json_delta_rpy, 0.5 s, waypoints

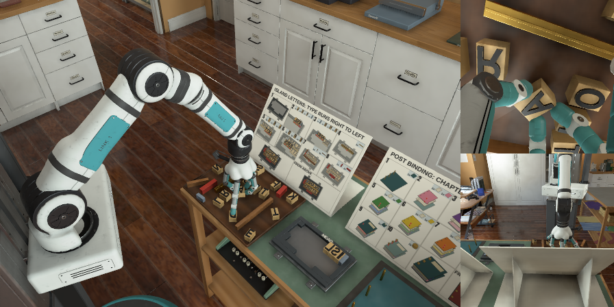R 575 181 36, 0 0 -100, 96 -27 0, 28, tips 0 -21 147, 108 -35 134, 13 18 146, -13 18 146, -111 -36 131. Base. Camera 288 -684 1057, 21 70 -68, 94 -33 -5

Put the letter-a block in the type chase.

{"arm": {"position": {"x": 9.8, "y": -19.8, "z": 33.6}, "rotation": {"roll": -0.1, "pitch": 0.0, "yaw": 9.3}, "grip": 0.08, "thumb": {"thumb_x": 0.0, "thumb_y": 2.6, "thumb_z": -1.4}, "index": {"index_x": 0.6, "index_y": -0.9, "index_z": -1.1}, "middle": {"middle_x": -0.6, "middle_y": -1.3, "middle_z": -0.7}, "ring": {"ring_x": 0.6, "ring_y": -1.3, "ring_z": -0.7}, "little": {"little_x": 6.4, "little_y": 1.6, "little_z": 4.8}}}
